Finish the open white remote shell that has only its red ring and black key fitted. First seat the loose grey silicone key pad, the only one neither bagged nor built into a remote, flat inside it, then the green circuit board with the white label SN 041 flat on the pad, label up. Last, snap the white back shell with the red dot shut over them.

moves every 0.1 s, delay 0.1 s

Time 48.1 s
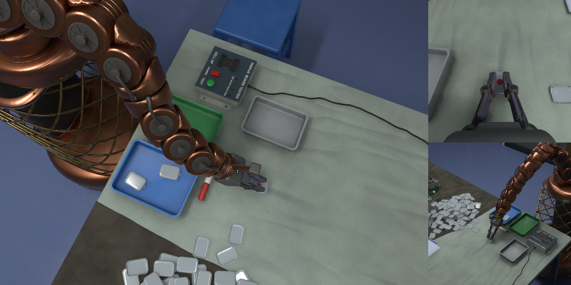C572 R526714288572568483477500403013e460622326

hold
hold
hold
R500500500500500500535
hold
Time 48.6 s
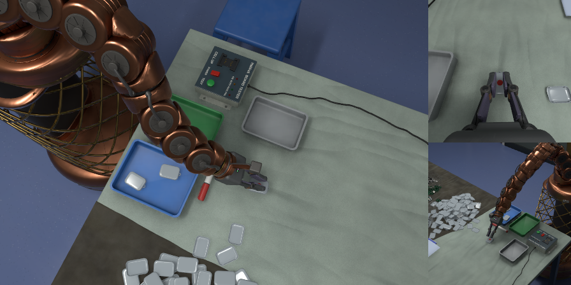C572 R526712288571568483477500403013e460620327

hold
hold
hold
hold
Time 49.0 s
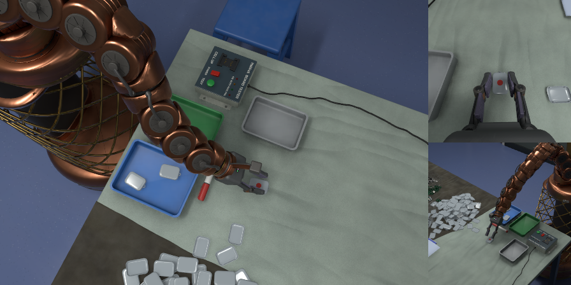C572 R526712288571568483477500403037e460620327

hold
hold
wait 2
R500504500
R500509500
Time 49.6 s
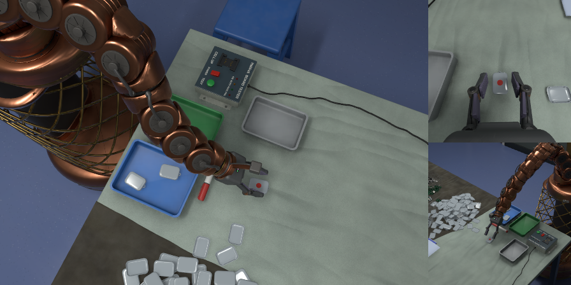C572 R526712288571568483477500403048e460620327

R499512500
R499512500501501500500
R499510500
R500507500500500500500
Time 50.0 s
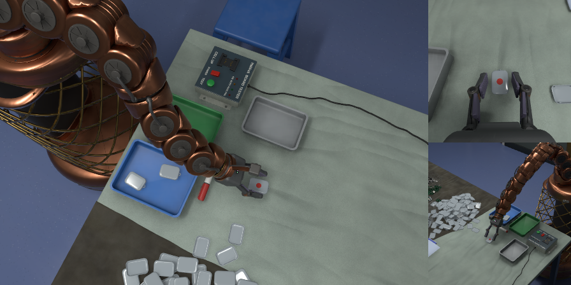C572 R526717288571568483476500403048e460624326

hold
hold
hold
hold
hold
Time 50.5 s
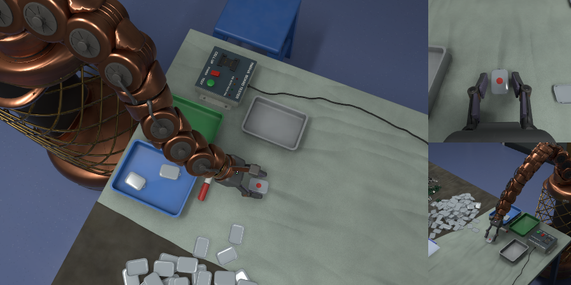C572 R526718288571568483476500403048e459625325

R500500500500500500482
hold
hold
hold
hold
